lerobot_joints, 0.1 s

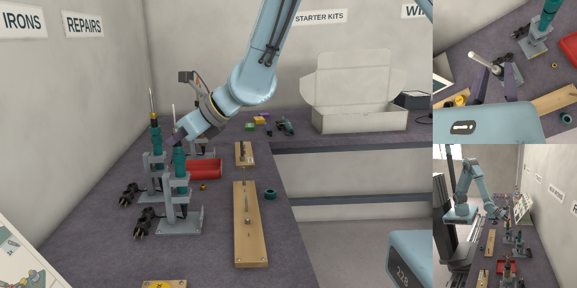R joints 44 32 6 124 139 38 2, 532 -311 208, 79 -25 -57, -30 -96 0, 28. Torso joints 482. Base. Camera 411 347 404, 6 -95 -31, -100 -4 -7
{"j1.pos": 44.0, "j2.pos": 32.2, "j3.pos": 5.7, "j4.pos": 123.8, "j5.pos": 139.4, "j6.pos": 37.7, "j7.pos": 1.6, "grip.pos": 39, "t1.pos": 482.4, "forward.pos": 0.0, "left.pos": 0.0, "turn_left.pos": 0.0}

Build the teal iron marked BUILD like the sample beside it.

{"j1.pos": 44.4, "j2.pos": 31.5, "j3.pos": 5.6, "j4.pos": 125.2, "j5.pos": 138.7, "j6.pos": 38.4, "j7.pos": 1.4, "grip.pos": 39, "t1.pos": 482.3, "forward.pos": 0.0, "left.pos": -0.1, "turn_left.pos": 0.0}
